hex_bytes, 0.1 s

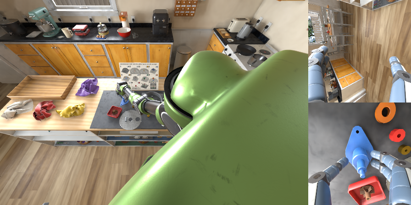R -312 863 634, 4 100 -3, 82 -5 -57, 47, tips 0 -33 145, 12 32 147, -12 31 146. L -543 656 -180, -82 57 9, 57 82 -6, 126, tips 0 75 145, 12 -74 147, -12 -74 147. Base. Head -54 56. Camera 922, 0 83 56, 100 0 0

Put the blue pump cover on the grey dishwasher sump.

800800800800800800A02800800800800800800800800800800800800800800800000800800800800800800800800800800800800800800
